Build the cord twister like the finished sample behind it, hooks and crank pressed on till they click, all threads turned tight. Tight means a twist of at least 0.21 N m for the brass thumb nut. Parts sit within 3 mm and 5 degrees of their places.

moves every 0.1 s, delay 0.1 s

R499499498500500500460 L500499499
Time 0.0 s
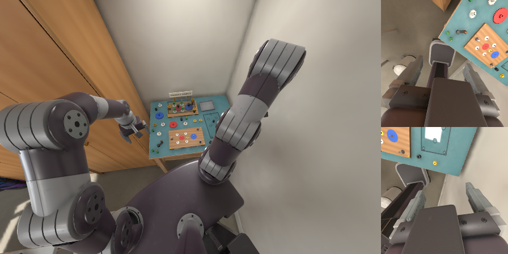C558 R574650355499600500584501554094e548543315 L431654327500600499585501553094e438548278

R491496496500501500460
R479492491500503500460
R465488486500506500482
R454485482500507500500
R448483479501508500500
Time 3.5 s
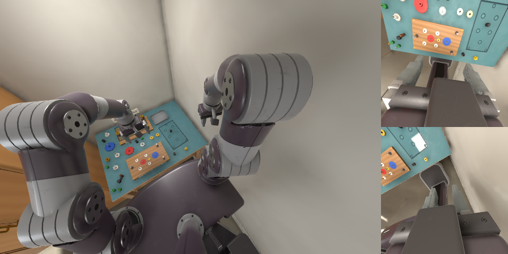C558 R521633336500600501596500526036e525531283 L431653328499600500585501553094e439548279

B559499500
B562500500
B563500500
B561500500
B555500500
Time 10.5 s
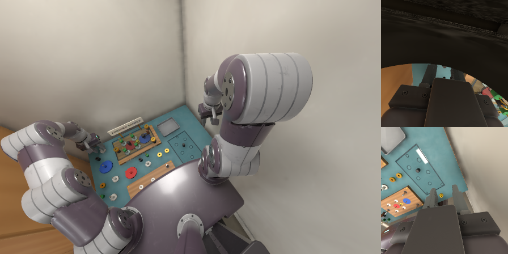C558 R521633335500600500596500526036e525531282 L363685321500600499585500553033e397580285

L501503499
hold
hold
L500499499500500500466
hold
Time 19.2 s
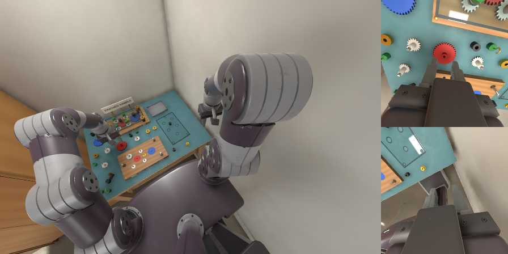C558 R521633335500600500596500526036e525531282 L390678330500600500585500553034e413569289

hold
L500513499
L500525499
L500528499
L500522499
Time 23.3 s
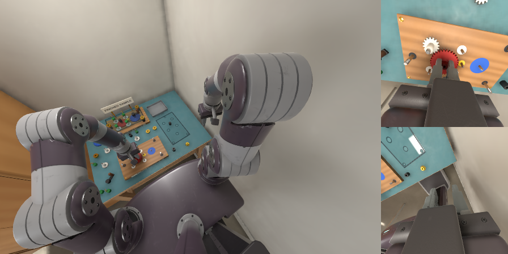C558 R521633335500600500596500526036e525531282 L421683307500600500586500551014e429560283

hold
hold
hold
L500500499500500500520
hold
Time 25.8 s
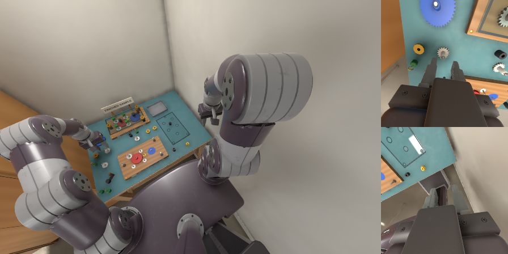C558 R522633335500600500596500526036e525531282 L371678321501600499585500553034e403571283

hold
L501499500
hold
L500506500
L500518500
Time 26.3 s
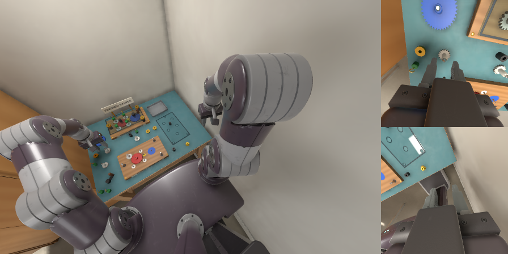C558 R521633335500600500596500526036e525531282 L370678321500600500585500553034e402572283

L500524499
L500523499
L500515499
hold
hold
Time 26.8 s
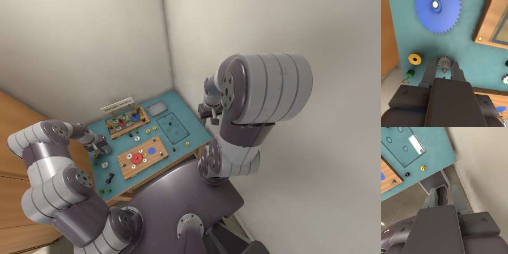C558 R522633335500600500596500526036e525531282 L370688321500600499585500553034e400579286

hold
hold
L501499500501500500465
hold
hold
hold
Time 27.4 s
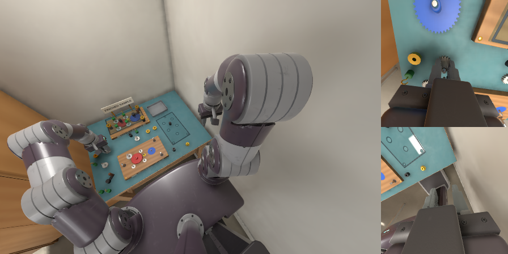C558 R522633335500600500596500526036e525531282 L370688321500600500585500553013e400579286

L500497499
L501486499
L503474498
L511468497
L521469494499499500500
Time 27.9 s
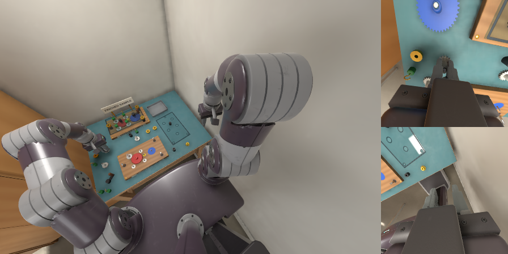C558 R522633335500600500596500526036e525531282 L371683321500600501585500553012e402575284

L535477490499497500500
L546484487500496500500
L553489485500496499500
L555491485499497499500
L557493485499496499500
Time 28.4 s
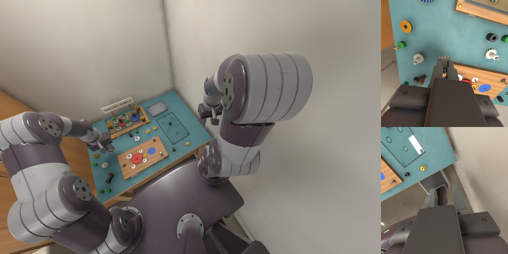C558 R521633335500600500596500526036e525531282 L389672316499600501582501557012e413561280

L556496485500496499500
L557500484500496499500
L555504485500497499500
L552508485500497499500
L546511487500497499500
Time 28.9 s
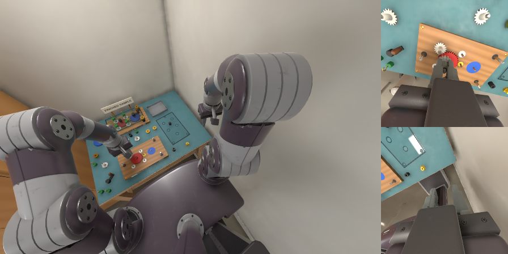C558 R521633335500600500596500526036e525531283 L417671309498600500579501562012e429553277

L534512491
L521511494500498499500
L510507496
L503503498500500499500
hold
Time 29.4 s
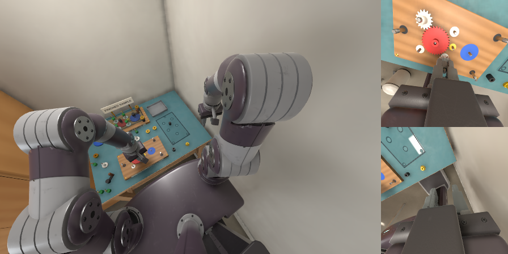C558 R521633335500600500596500526036e524531283 L432677305499600500576501565012e437555279

hold
L500501500
L500503500500501500500
L500507500
L500509500
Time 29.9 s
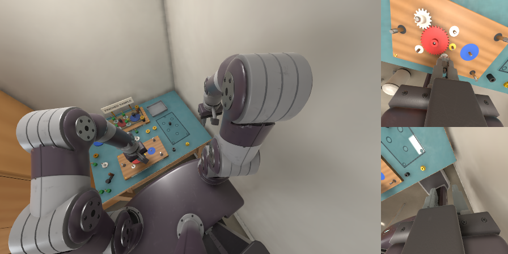C558 R521633335500600500596500526036e525531283 L432678305500600500577500564012e437555280

L500509500
L500510499
L500508499
L500505499
hold
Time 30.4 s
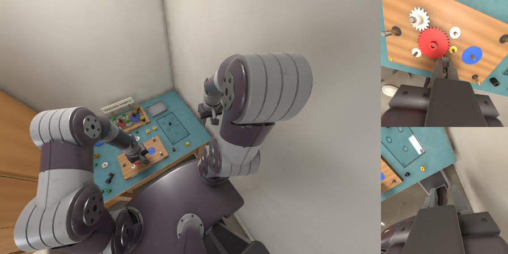C558 R521633335500600500596500526036e525531283 L432683305500600500577500564012e436559283

L500500499
hold
hold
L500499499500500500523
hold
L500496500
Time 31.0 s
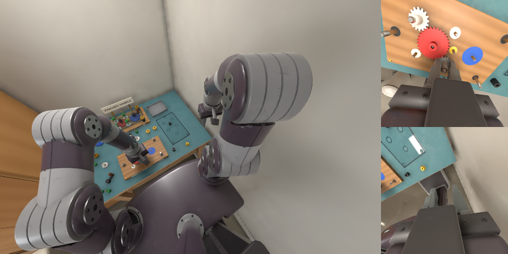C558 R521633335500600500596500526036e525531283 L432683305500600500577500564034e436560283

L501491500
L503482500
L507476502
L519479507500502500500
L531486513500503500500
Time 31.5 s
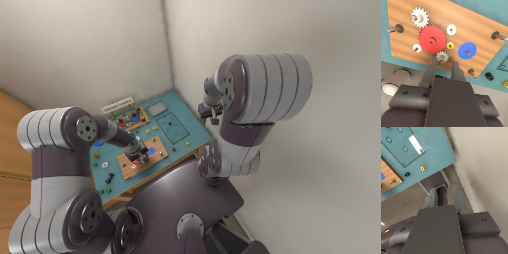C558 R521633335500600500596500526036e525531283 L435675306500600500577500564035e438555280

L543494517500504500500
L551498521500505499500
L554501522500505499500
L553502522500505499500
L549503520500504499500
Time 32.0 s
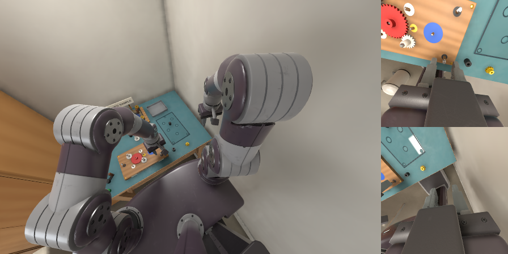C558 R521633335500600500596500526036e524531282 L458673316499600500582501557035e452555281

L543505517500504499500
L531509512
L518512506
L507508502
hold
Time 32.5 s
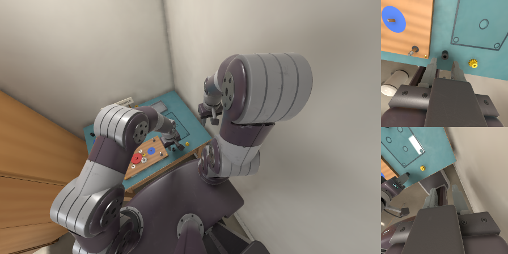C558 R521633335500600500596500526036e524531282 L474678323499600500584501554035e463562286

L499500499500501499500
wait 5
L499499499
hold
hold
L499508500
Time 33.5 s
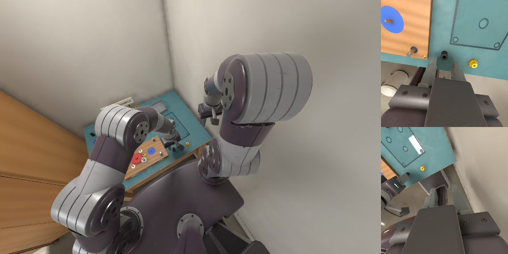C558 R521633335500600500596500526036e524531283 L474678323500600500585500553035e463562287

L498517500
L498523500
L499524499
L499519499501500500500
L499513499
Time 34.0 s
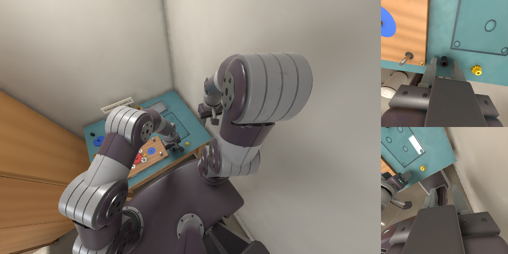C558 R521633335500600500596500526036e524531282 L474686323500600499585501553035e464569291

L500506500
L500502499
hold
hold
L499499499500500500464
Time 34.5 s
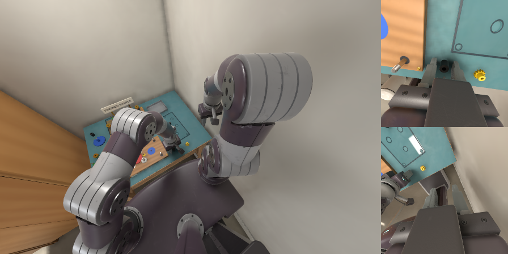C558 R521633335500600500596500526036e524531282 L474690323500600500585500553035e464571292

hold
hold
hold
L500497499
L499486499
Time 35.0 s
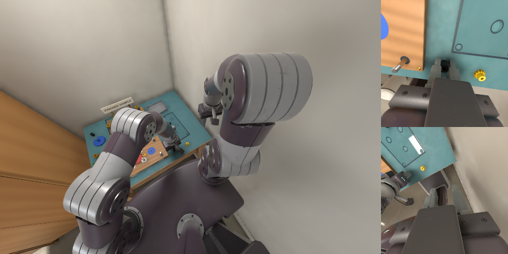C558 R521633335500600500596500526036e524531282 L474690323500600500585500553018e464571292

L497473497
L490468494
L482471489
L471478484
L464486480
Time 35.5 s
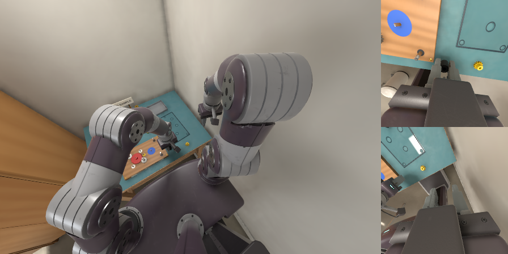C558 R521633335500600500596500526036e524531283 L468677320500600501585500553018e460562286

L467492482
L475496486
L487498492
hold
hold
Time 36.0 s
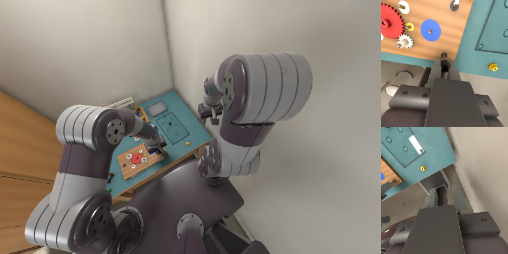C558 R521633335500600500596500526036e525531283 L457674314500600500585500553018e452556282

hold
L499501500
L499503500
L499506499
L499508499
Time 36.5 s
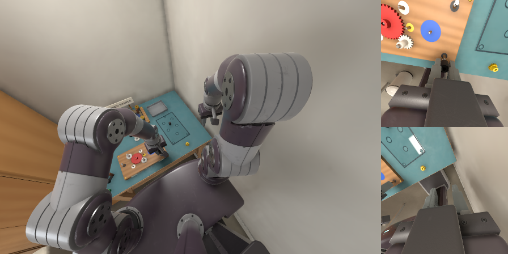C558 R521633335500600500596500526036e524531283 L456675314500600500585500553018e452556282

L500508499
L500507499
L500504499
hold
hold
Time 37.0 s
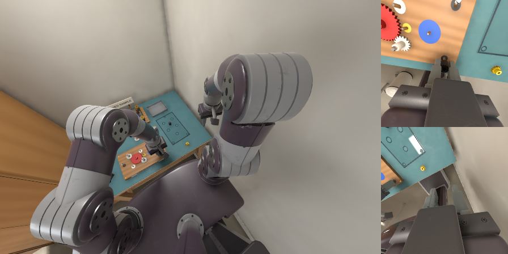C558 R521633335500600500596500526036e524531283 L456679314500600500585500553018e453559284

hold
L499500499
hold
L500502499
L500504499
L500505499
L499505500
L499505500
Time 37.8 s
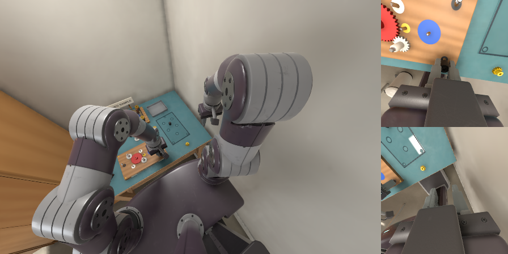C558 R521633335500600500596500526036e524531283 L456681314500600500585500553018e453560285

L500506499
L500506499
L500505499
L499505499
L499505499
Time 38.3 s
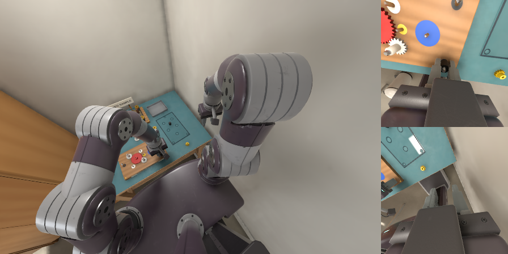C558 R521633335500600500596500526036e524531282 L456684314500600500585500553018e453562287

L500503499
hold
hold
hold
L499499499500500500515
hold
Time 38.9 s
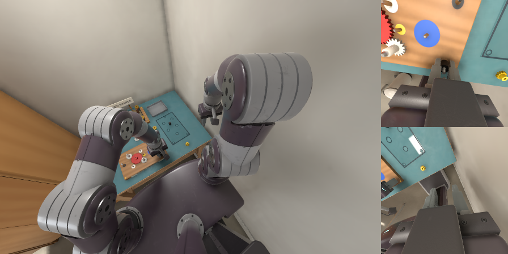C558 R521633335500600500596500526036e524531283 L456685314500600500585500553018e453563288

hold
hold
L500498499
L500494499
L501486500
L503477501
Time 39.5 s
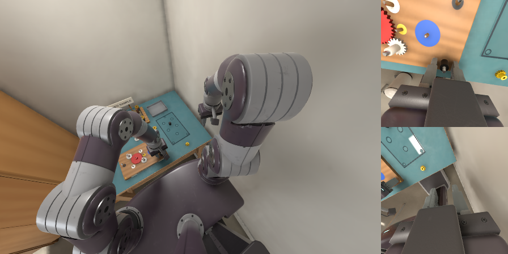C558 R521633335500600500596500526036e524531282 L456684314500600500585500553033e453563287

L509474503500501500500
L519477508500502500500
L530486514500504500500
L541495520500505499500
L548501522500506499500
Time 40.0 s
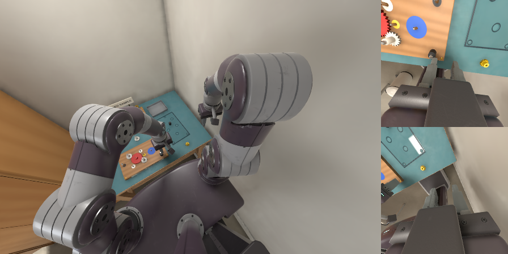C558 R521633335500600500596500526036e525531283 L466674319499600500587500549033e457557283

L550503523500507499500
L549504522500507499500
L545504520500506499500
L536506517501505499500
L524508511501503499500
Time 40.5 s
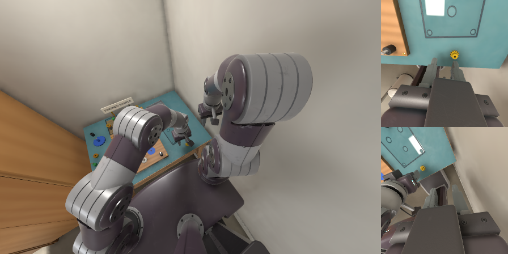C558 R521633335500600500596500526036e524531282 L490675330499600500592501539033e470565288

L512508505
hold
L501501500
hold
hold
L499512500
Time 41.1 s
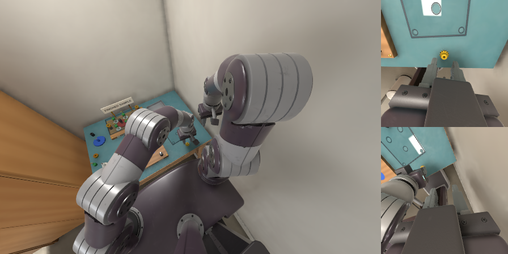C558 R521633335500600500596500526036e524531282 L495678333500600500593500538033e474570290

L498525500
L498528500
L499521500500500500500
L500511499
L500504499
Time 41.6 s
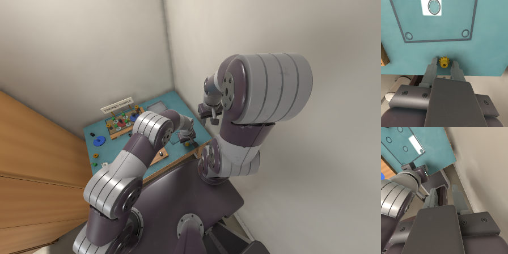C558 R521633335500600500596500526036e524531282 L495688333500600500593500538033e475577293

hold
hold
L499499499500500500466
hold
hold
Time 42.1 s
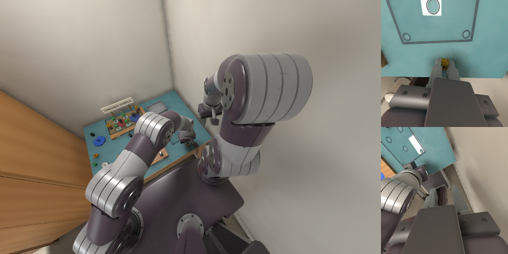C558 R521633335500600500596500526036e524531282 L495689333500600500593500538015e475578293

hold
L500497499
L499488499
L498477498
L492471497
L484472495
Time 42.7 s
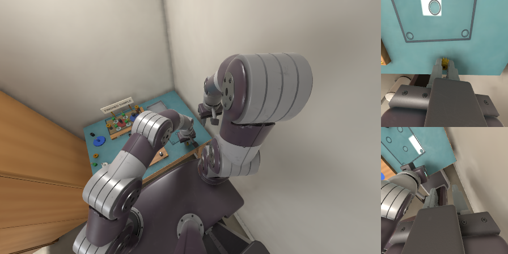C558 R521633335500600500596500526036e524531282 L494685333500600500593500538015e475574292

L472480491500499500500
L462489488500498500500
L454494486500497501500
L450497485499497501500
L448499485500497501500
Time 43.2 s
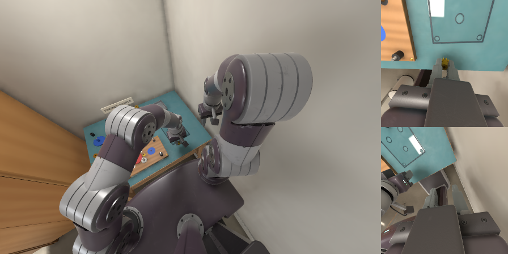C558 R521633335500600500596500526036e524531282 L479676328501600501592499540015e465564288

L448500484500497501500
L447500484500497501500
L448500485500497501500
L448500484500497501500
L449501484499497501500
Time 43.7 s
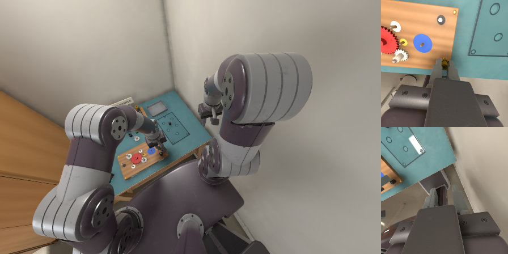C558 R521633335500600500596500526036e524531283 L453675321501600501589499545015e450558285

L453501486
Re500501500 L460502488500498501500e476498500
L471504491
L481506494500499501500
L491504497
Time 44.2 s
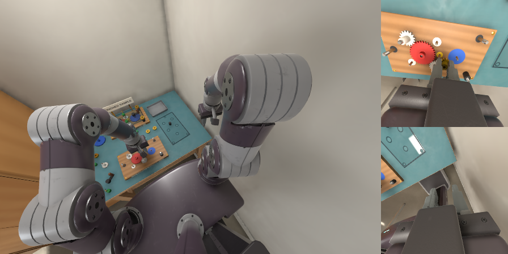C558 R521633335500600500596500526036e525531283 L432677314501600500588499548015e437557284

L497501499
hold
hold
L500501499
L500504499
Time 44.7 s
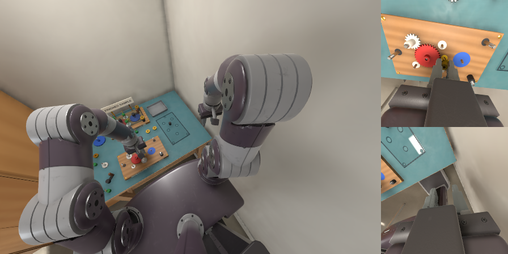C558 R521633335500600500596500526036e525531282 L430678314500600500587500549015e435558284

L500507499500501500500
L500509499
L500509499
L500509499
L500507499
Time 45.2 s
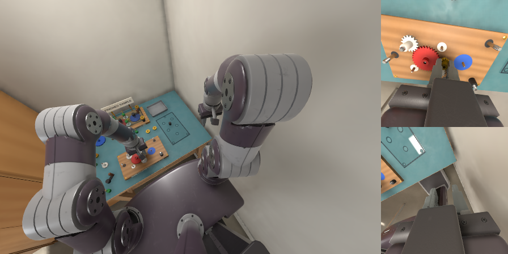C558 R521633335500600500596500526036e525531282 L430682314500600500588500548015e435561286

L500505499
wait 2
L500500499
hold
L500500499500500500521
L500499499
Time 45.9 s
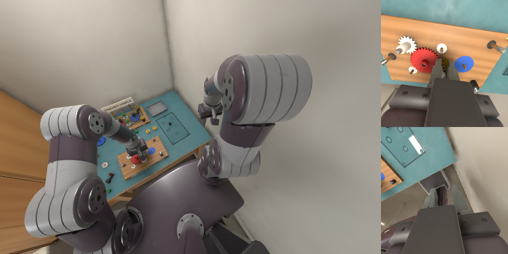C558 R521633335500600500596500526036e525531282 L430684314500600500588500548015e435562288

hold
L500495500
L499492500
L496488503500501500500
L492487508500503500500
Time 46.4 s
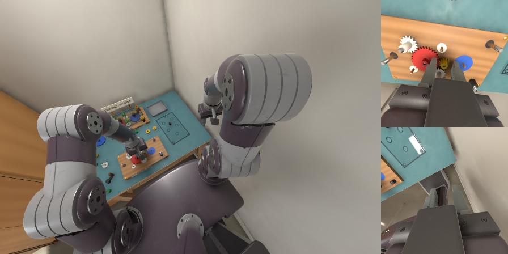C558 R521633335500600500596500526036e525531282 L429682314500600500588500548036e435561287

L484489519500507500500
L475494528500511500500
L469497534500514500500
L467498537501515500500
L467498538501515500500
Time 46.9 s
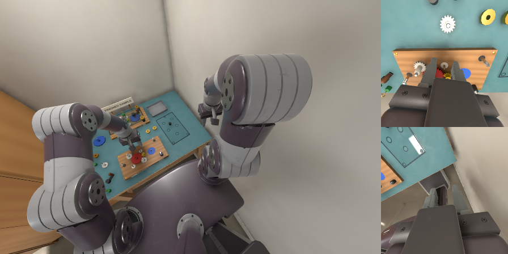C558 R521633335500600500596500526036e525531282 L418678327500600499595500532036e430563289

L467499537501515501500
L469499535501514501500
L472499532501513501500
L478499524501510501500
L485499516501506501500
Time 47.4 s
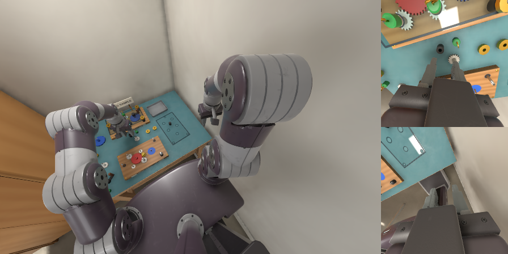C558 R521633335500600500596500526036e525531282 L403678345500600500600500508036e422574296

L493499508500503500500
hold
hold
L500499499501500501500
hold
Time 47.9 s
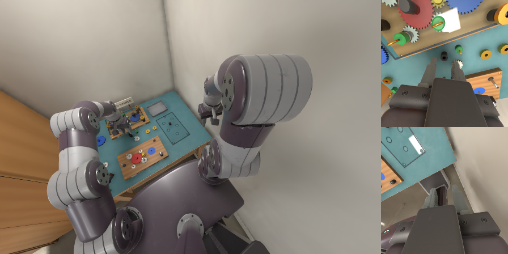C558 R521633335500600500596500526036e525531282 L400678348500600500600500504036e420577298

hold
L500508499
L500517499
L500522499
L500523499
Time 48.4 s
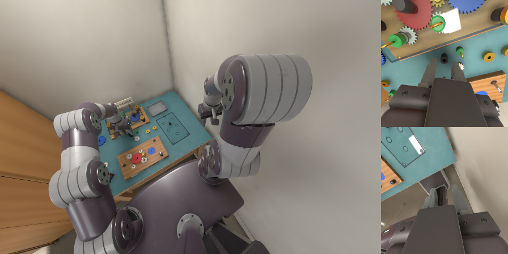C558 R521633335500600500596500526036e525531282 L400683348500600500600500504036e419580298

L500519499
L500513499
L500506499
hold
hold
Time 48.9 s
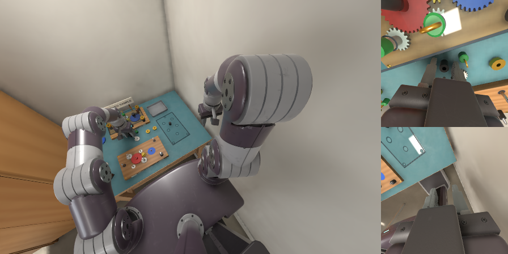C558 R521633335500600500596500526036e525531282 L400690348500600500600500504036e419586300

hold
hold
L500499499500500500464
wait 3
L500497499
L500486498
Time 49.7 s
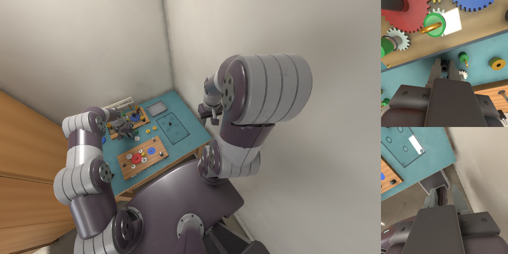C558 R521633335500600500596500526036e525531282 L400690348500600500600500504018e419586300

L500475497
L501469490500498500500
L502470480500495499500
L503476467500490499500
L504484456499487500500
